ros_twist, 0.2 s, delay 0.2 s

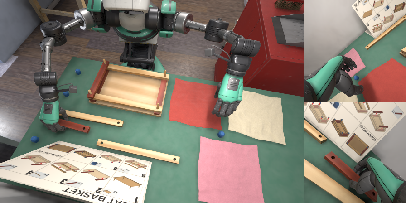R 795 -218 828, -1 0 -100, 100 -2 -1, 22, tips 16 29 124, 21 67 126, 4 66 125, -12 63 122, -27 63 109. L 697 422 961, 0 0 -100, -99 14 0, 59, tips 15 -10 124, 21 -84 126, 4 -84 125, -13 -85 122, -28 -87 109. Base. Camera 1012 198 1511, -48 -4 -88, -10 99 1

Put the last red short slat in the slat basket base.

right_twist: {linear: {x: -0.038, y: 0.031, z: 0.107}, angular: {x: 0.00, y: 0.00, z: 0.14}}
right_gripper: {position: 0.008}
right_thumb: {thumb_x: 0.000, thumb_y: 0.000, thumb_z: 0.000}
right_index: {index_x: 0.000, index_y: 0.000, index_z: 0.000}
right_middle: {middle_x: 0.000, middle_y: 0.000, middle_z: 0.000}
right_ring: {ring_x: 0.000, ring_y: 0.000, ring_z: 0.000}
right_little: {little_x: 0.000, little_y: 0.000, little_z: 0.000}
left_twist: {linear: {x: 0.000, y: 0.000, z: 0.000}, angular: {x: 0.00, y: 0.00, z: 0.00}}
left_gripper: {position: 0.060}
left_thumb: {thumb_x: 0.000, thumb_y: 0.000, thumb_z: 0.000}
left_index: {index_x: 0.000, index_y: 0.000, index_z: 0.000}
left_middle: {middle_x: 0.000, middle_y: 0.000, middle_z: 0.000}
left_ring: {ring_x: 0.000, ring_y: 0.000, ring_z: 0.000}
left_little: {little_x: 0.000, little_y: 0.000, little_z: 0.000}
cmd_vel: {linear: {x: 0.000, y: 0.000}, angular: {z: 0.00}}
